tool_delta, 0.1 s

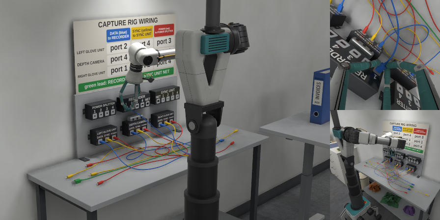R -169 630 2365, -17 97 17, -55 5 -83, 12, tips 0 -18 199, 7 6 197, -5 9 198. Base. Camera 843, 0 26 97, 100 -1 0

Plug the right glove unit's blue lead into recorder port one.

R503500497500500500503t500499500i503501500m499500499 B500500500
